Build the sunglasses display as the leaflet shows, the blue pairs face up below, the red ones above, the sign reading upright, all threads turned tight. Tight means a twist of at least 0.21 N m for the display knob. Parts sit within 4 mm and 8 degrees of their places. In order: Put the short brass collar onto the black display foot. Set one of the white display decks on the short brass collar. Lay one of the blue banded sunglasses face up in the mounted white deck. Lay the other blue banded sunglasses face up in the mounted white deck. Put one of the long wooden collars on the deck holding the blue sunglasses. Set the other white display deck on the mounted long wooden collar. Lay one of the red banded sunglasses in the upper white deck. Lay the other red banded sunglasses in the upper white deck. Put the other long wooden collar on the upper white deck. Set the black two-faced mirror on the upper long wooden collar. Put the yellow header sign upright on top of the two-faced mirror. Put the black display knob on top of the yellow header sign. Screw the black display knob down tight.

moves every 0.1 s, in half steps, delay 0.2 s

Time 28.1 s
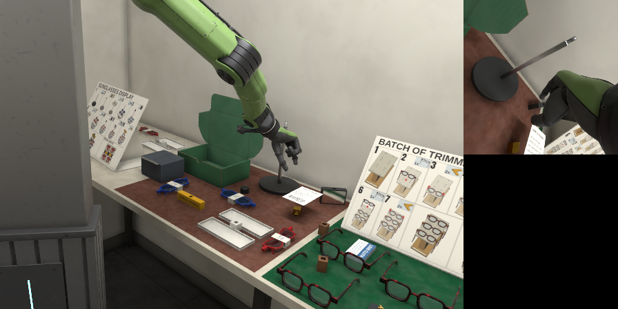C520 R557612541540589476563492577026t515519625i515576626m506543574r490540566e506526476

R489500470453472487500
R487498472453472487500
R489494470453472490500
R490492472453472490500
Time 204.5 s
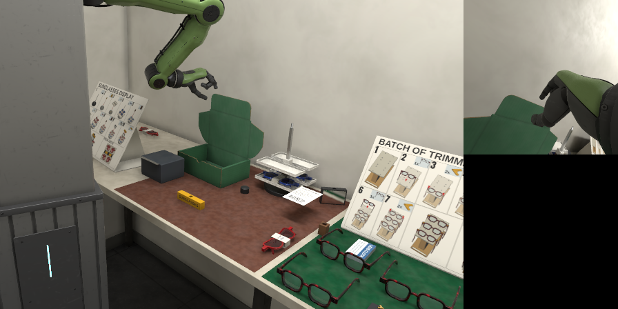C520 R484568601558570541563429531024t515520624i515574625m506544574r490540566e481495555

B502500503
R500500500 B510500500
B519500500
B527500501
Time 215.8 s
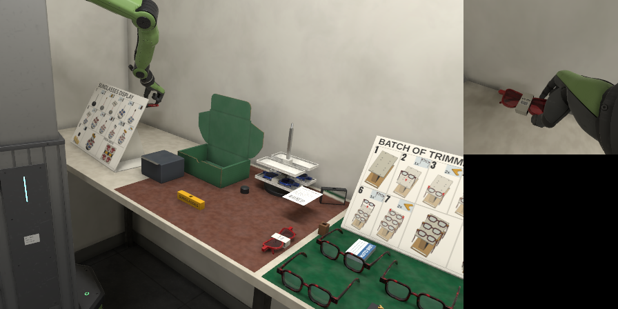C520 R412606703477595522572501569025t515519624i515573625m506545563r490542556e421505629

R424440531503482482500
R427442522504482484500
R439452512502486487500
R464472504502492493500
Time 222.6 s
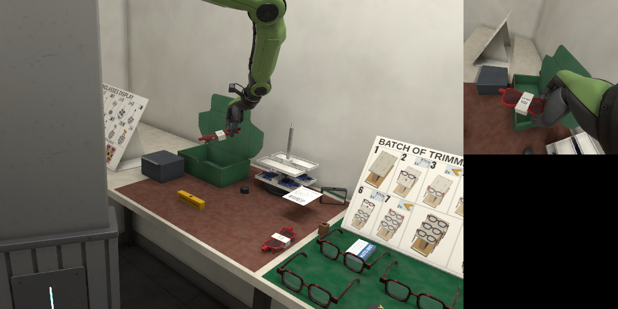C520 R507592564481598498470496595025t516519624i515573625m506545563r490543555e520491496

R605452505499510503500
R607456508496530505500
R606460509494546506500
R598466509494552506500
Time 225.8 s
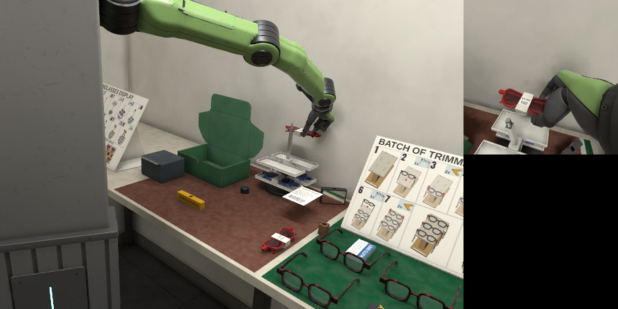C520 R576593567472590533573497569025t515519624i515573625m506545563r490543555e520516496

R501546502e500544500
R501544502e500544500
R501540502e500542500
R503532501e500538504
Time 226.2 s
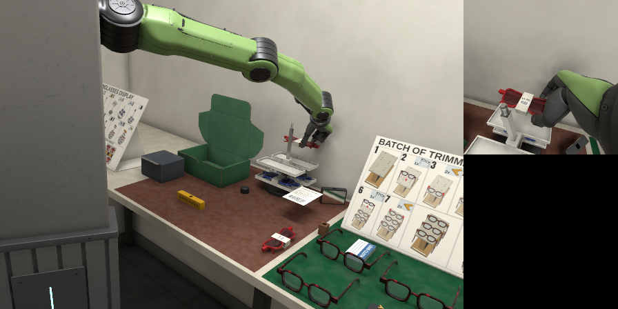C520 R576603567472590533573497569025t515519624i515573625m506545563r490543555e520526496

R502520499e499526503
hold
R497500499
R497500499
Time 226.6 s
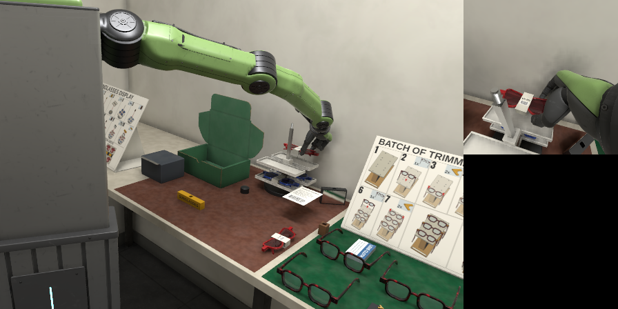C520 R576609568471590533572498569025t515519624i515573625m506545563r490543555e520534497

hold
hold
R492506498498496501500
R484510493498494504500
R484510493498494504500
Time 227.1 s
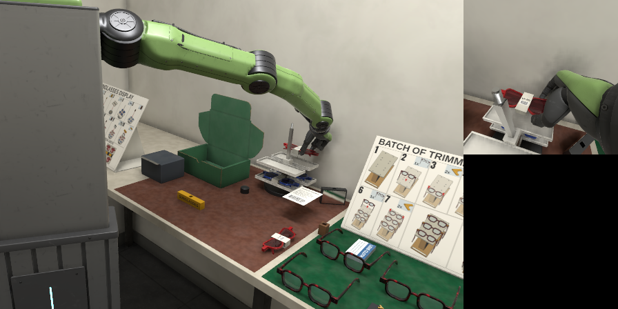C520 R576609568472590533572498569025t515519624i515573625m506545563r490543555e520534497

R489508493498494501500
R493504497
R497502499
hold
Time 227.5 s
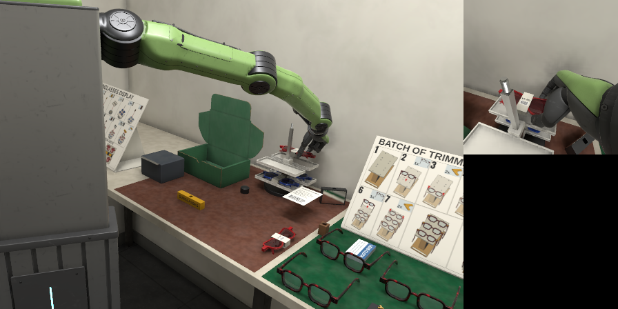C520 R573611566468590530569500573025t515519624i515573625m506545563r490543555e520535496

hold
hold
hold
R500502500
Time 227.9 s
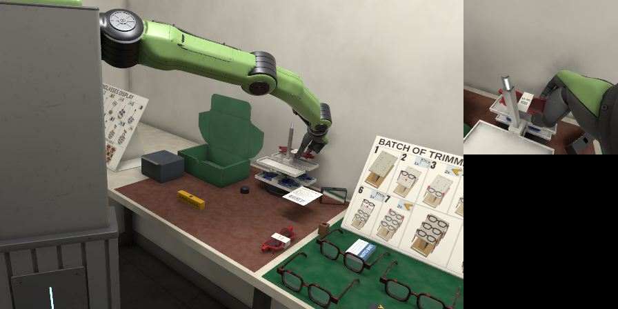C520 R573611566468590530569500573025t515519624i515573625m506545563r490543555e520535496

R500504500e500504500
R500506500e501508502
R500506500e501508502
R500506500e500506500
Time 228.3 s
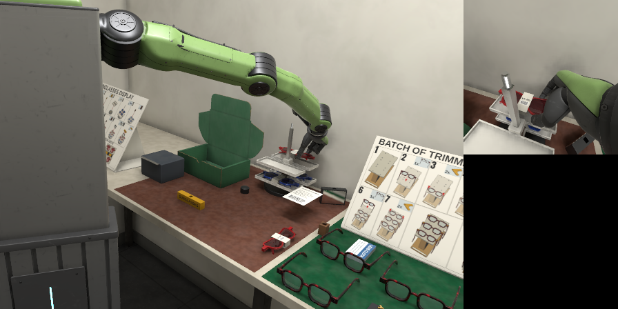C520 R573612566468590530569500573025t515519624i515573625m506545563r490543555e520535496

R499508498e500508500
R499508498t500512498i502487497e500510500
R498508501e500508500
R498506501e502510503
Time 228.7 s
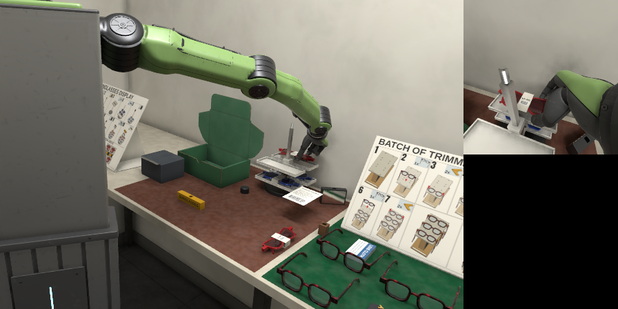C520 R573614566468590530569500573025t515519624i515573625m506545563r490543555e520538496

R500506500e501508502
R499506498e501508502
Re500504500
R500502500
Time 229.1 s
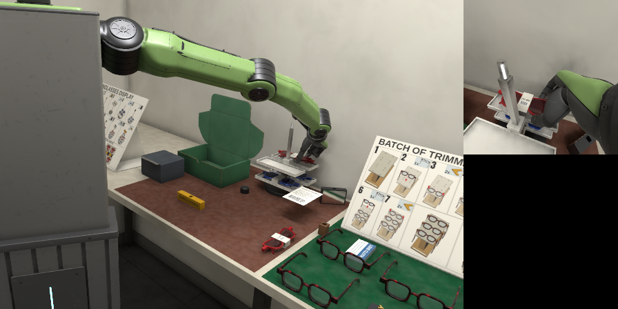C520 R573615566468590530569500573025t515519624i516572625m506545563r490543555e520539496

hold
hold
hold
Rt501512498i501489498
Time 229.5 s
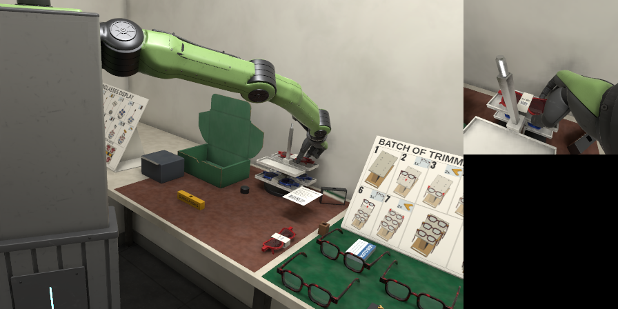C520 R573616566468590530569500573025t515519624i516572625m506545563r490543555e520540496

Rt500505499i500495499
Rt500499500i500501500
Rt500498500i500502500
Rt500497500i500503500
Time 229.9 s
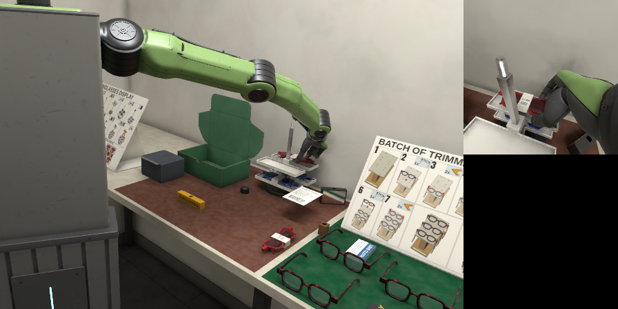C520 R573616566468590530569500573026t515518624i515573625m506545563r490543555e520540496

Rt500496500i500503500
Rt500494500i500507500m500499504r500499503
Rm500499506r500499505
Ri500505500m500500506r500499505
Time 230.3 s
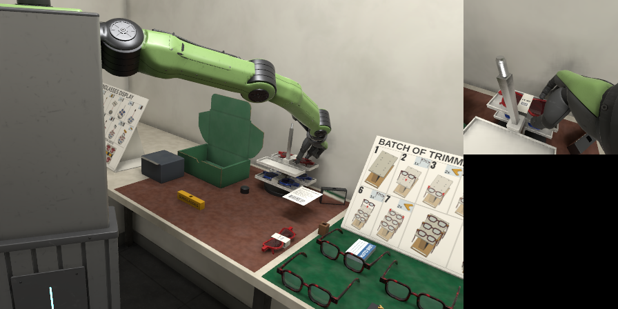C520 R573616566468590530569500573033t514513624i515578625m506544564r490543556e520540496

Rm500500506r500499505
Rt501500500m500500505r500499505
Rm500500504r500499504
Rr500499503
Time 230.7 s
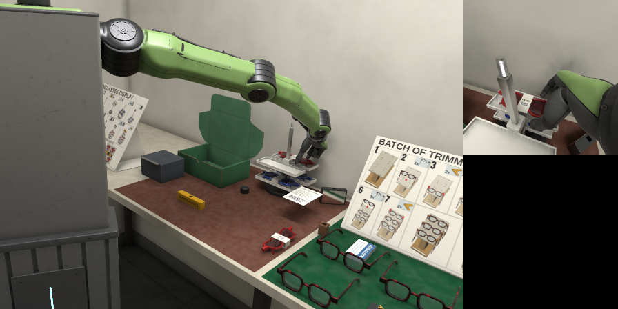C520 R573616566468590530569500573038t514510624i515583625m506544572r490541563e520540496

hold
hold
R497498499
R497488499
R500474500e500476500
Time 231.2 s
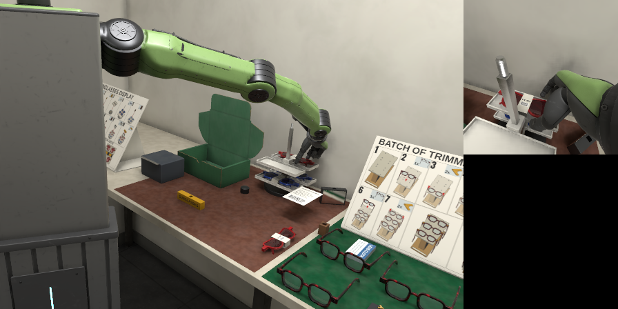C520 R573616566468590530569500573038t515511624i515583625m506544574r490540566e520540496

R500460500e501464502
R499450498e499454503
R497442499e500450504
R497446499e499452503
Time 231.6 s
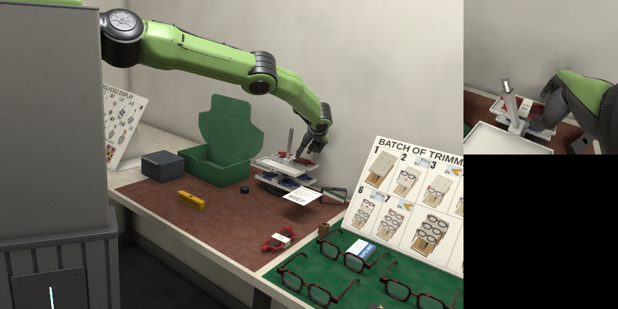C520 R573609566468590530569500573038t515511624i515583625m506544574r490540566e520535496

R496452498e501454502
R496456498e500456500
R496456498e500456500
R496456498e500456500
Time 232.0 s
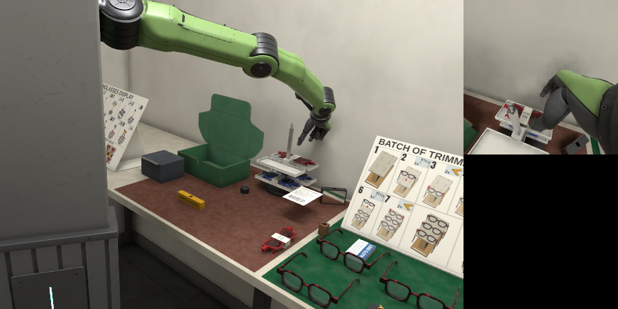C520 R573596566467590529568501573038t515511624i515583625m506544574r490540566e520521496

R496458498e500458500
R496468498e501462497
R497482499
hold
